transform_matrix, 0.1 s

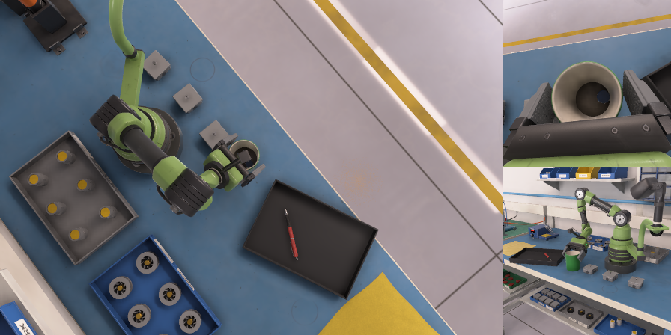R 264 -19 77, 53 58 -62, 73 -68 0, 94. Camera 302 -154 1052, -2 11 -99, 99 10 -1
matrix: 0.419 0.734 0.534 0.264 0.454 -0.679 0.577 -0.019 0.786 0.001 -0.618 0.077; gripper: 0.094

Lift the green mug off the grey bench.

matrix: 0.419 0.734 0.534 0.264 0.454 -0.679 0.577 -0.019 0.786 0.001 -0.618 0.078; gripper: 0.054
